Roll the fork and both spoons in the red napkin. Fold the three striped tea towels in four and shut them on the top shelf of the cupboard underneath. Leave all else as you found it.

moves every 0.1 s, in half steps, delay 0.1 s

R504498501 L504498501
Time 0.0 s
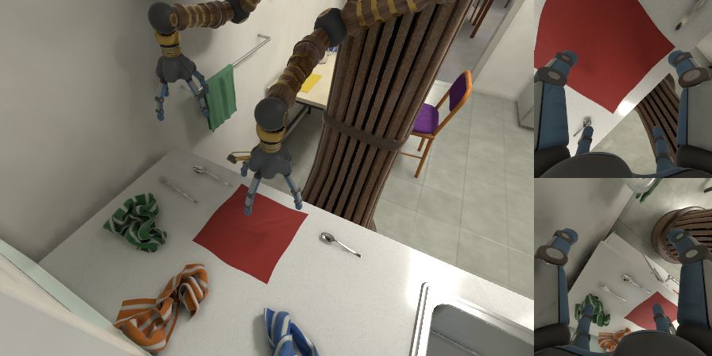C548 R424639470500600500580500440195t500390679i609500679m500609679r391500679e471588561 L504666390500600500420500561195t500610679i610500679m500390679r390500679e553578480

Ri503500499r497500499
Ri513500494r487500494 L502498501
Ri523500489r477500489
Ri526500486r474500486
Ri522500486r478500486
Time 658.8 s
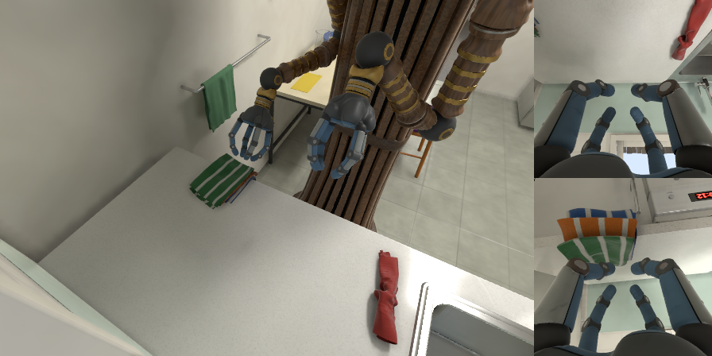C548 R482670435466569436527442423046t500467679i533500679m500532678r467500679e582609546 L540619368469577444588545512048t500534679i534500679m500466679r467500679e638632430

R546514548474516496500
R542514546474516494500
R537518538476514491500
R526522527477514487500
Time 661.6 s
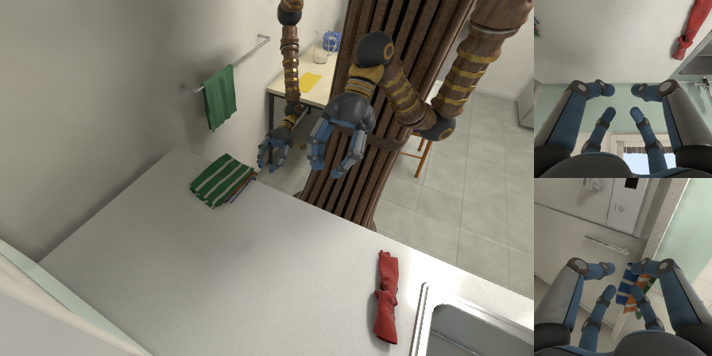C548 R501704452458542419439421491046t500467679i533500679m500532678r467500679e524597578 L540619368469577444588545512048t500534679i534500679m500466679r467500679e638632430

R507552492489512479500e477532464
R507552492491512479500e484530464
R507552488493512480500e492532460
R501550475496508488500
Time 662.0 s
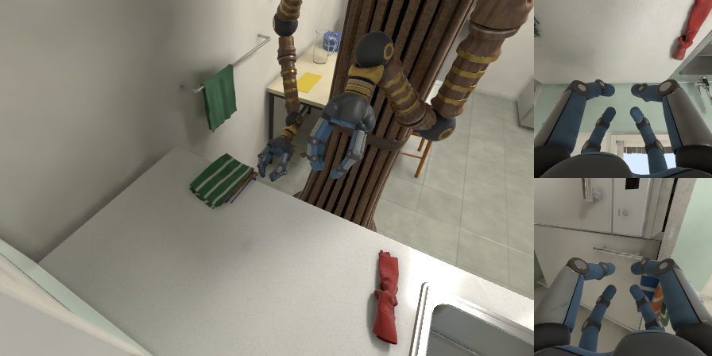C548 R502717450457542420426433505046t500467679i533500679m500532678r467500679e520604570 L540619368469577444589545512048t500534679i534500679m500466679r467500679e638632430

R495550464500504496500
R493544463
R493536467502502501500
R494526476
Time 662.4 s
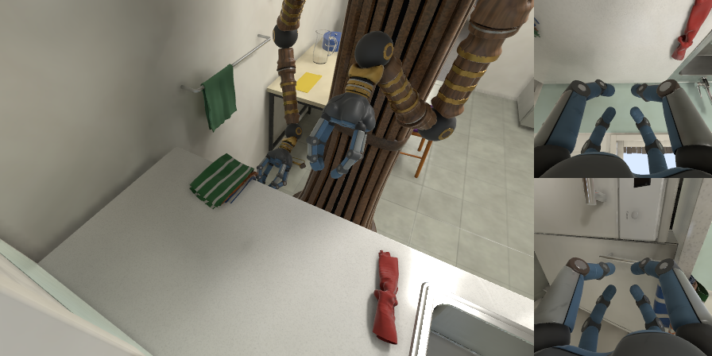C548 R501727443456542420424436508046t500467679i533500679m500532678r467500679e520612559 L540619368469577444589545512048t500534679i534500679m500466679r467500679e638632430

R497516486
R500508494
hold
hold
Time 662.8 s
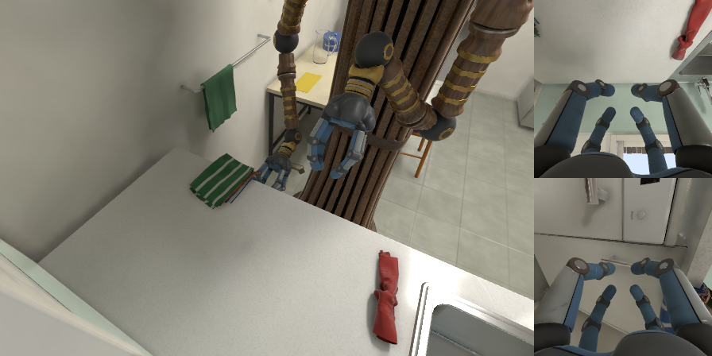C548 R500731440456542421424436508046t500467679i533500679m500532678r467500679e521616554 L540619368469577444589545512048t500534679i534500679m500466679r467500679e638632430

hold
R498502493t500497500i503500500m500503500r497500500
R494508483
R487512472
R483516466e491518467
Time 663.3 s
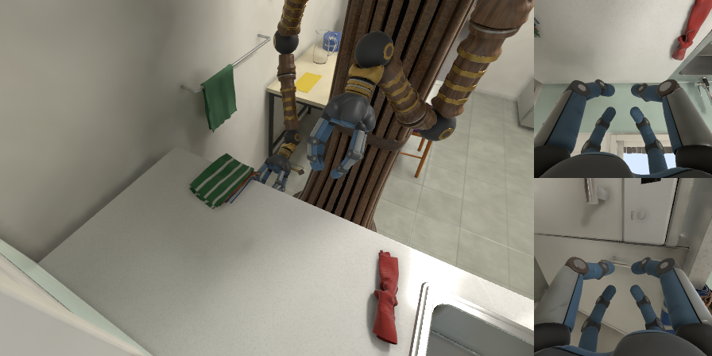C548 R499731439456542421424436508048t500466679i534500679m500534678r466500679e521617552 L540619368469577444589545512048t500534679i534500679m500466679r467500679e638632430

R481520465e490520464
R482520463e495518464
R484516468e498516467
R488512474
